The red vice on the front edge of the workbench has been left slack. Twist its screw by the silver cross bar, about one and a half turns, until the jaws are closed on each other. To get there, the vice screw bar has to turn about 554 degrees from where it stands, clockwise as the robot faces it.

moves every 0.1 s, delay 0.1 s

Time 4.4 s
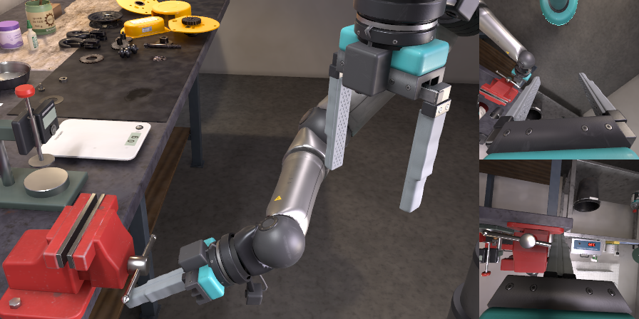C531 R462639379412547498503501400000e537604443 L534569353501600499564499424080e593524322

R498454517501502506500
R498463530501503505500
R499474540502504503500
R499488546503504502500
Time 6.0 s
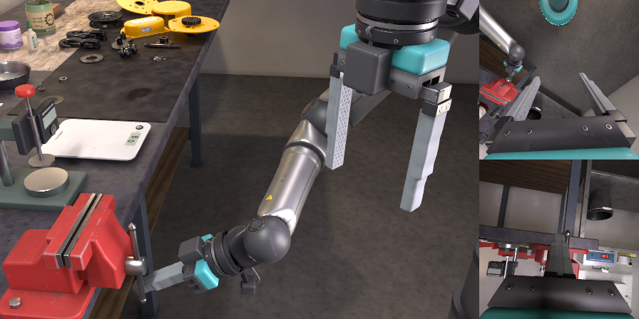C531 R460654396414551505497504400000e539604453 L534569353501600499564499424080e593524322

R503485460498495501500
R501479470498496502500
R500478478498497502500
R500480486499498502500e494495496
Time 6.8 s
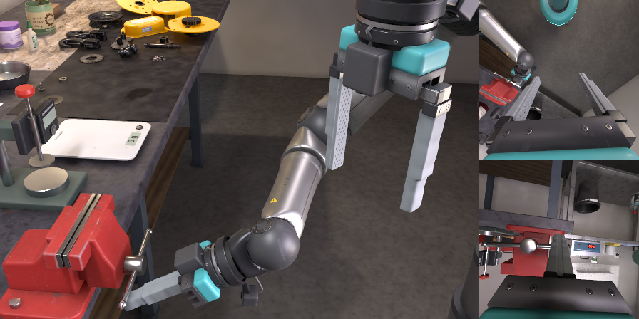C531 R461642379412548498503501400000e536603443 L534569353501600499564499424080e593523322

hold
R499496499
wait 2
R501498499
R505500499500500501540
R514497500500500501540
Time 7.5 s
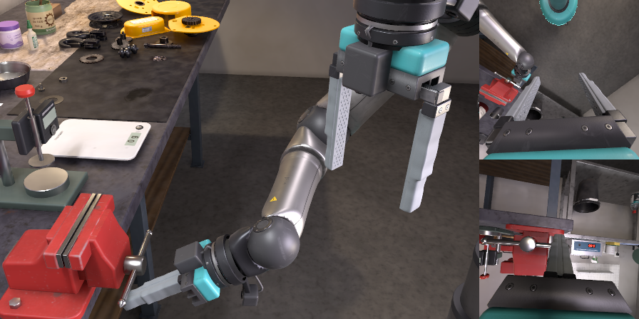C531 R461642379412548497503501400000e536603442 L534569353501600499564499424080e593523322

R526492501500500501540
R533486502500500500540
R537482502500500500540
R536482501501500500540
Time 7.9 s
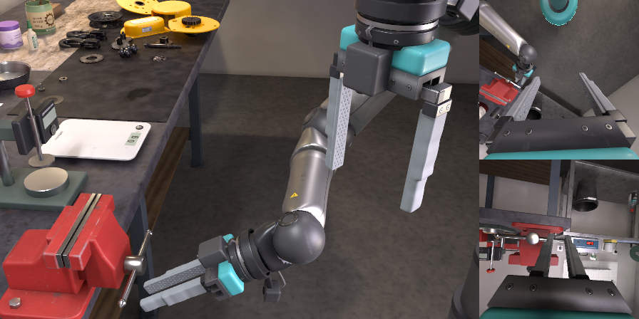C531 R471638379412547497504500400027e539605446 L534569353501600499564499424080e593523322

R530486501501500500540e504503503
R519491500500500500535
R507496501
hold
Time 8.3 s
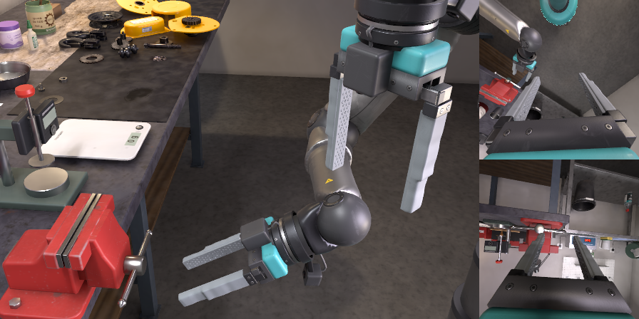C531 R483631379412547497504501400063e541607448 L534569353501600499564499424080e593524322

R500500500
hold
hold
hold
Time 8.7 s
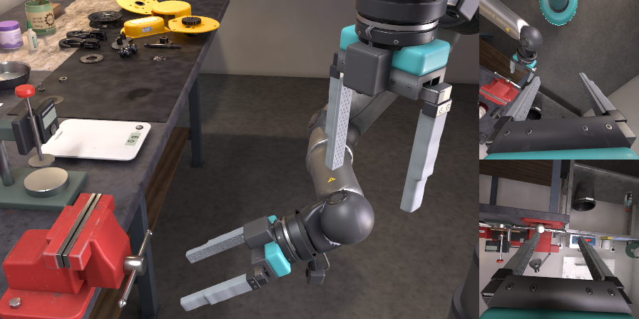C531 R484631380412547497504501400080e542607448 L534569353501600499564499424080e593524322

hold
hold
hold
hold
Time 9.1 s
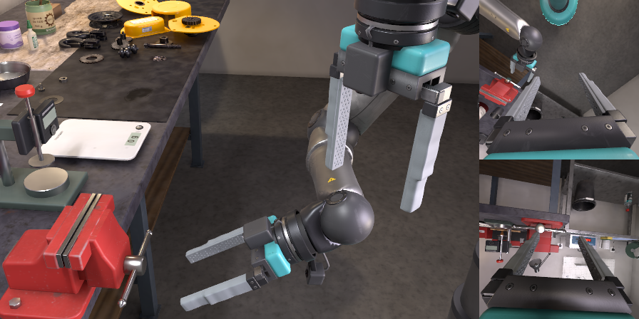C531 R484631380412547497504501400080e542607448 L534569353501600499564499424080e593524322

hold
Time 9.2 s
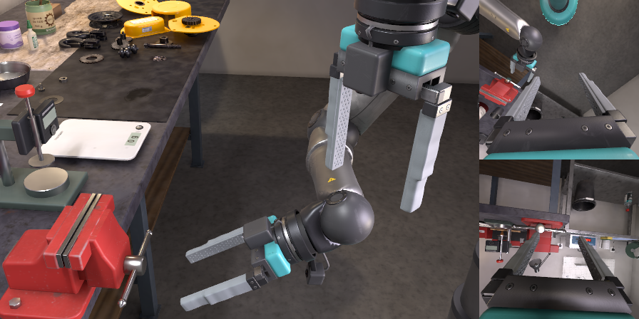C531 R484631380412547497504501400080e542607448 L534569353501600499564499424080e593524322

hold
hold
hold
hold
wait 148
done
